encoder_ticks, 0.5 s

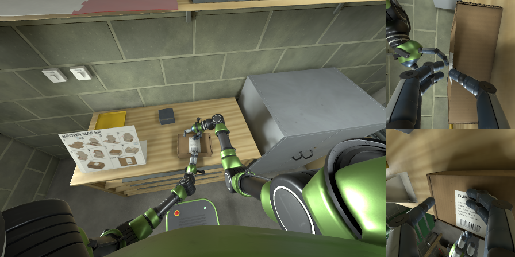R joints 1 13 75 69 -85 88, 565 -60 114, 7 49 -87, -6 -87 -49, 60, tips 0 -39 145, 12 38 147, -12 37 147. L joints -55 -12 85 -42 -39 59, 445 -78 83, 94 -35 -4, -4 3 -100, 8, tips 0 5 139, 12 -20 146, -12 -20 147. Torso joints 753. Base. Head -9 57. Camera 100 -11 925, 54 -8 -84, -15 -99 0
2061,2200,2907,2838,1077,3053,60,0,-39,145,12,38,147,-12,37,147,1428,1908,3018,1571,1605,2719,8,0,5,139,12,-20,146,-12,-20,147,753,0,0,2048,1950,2694

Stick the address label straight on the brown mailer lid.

2060,2192,2903,2845,1075,3065,62,0,-39,145,12,38,148,-12,41,147,1439,1916,3008,1581,1609,2706,50,0,48,149,12,-20,146,-12,-21,146,752,0,0,2048,1951,2694
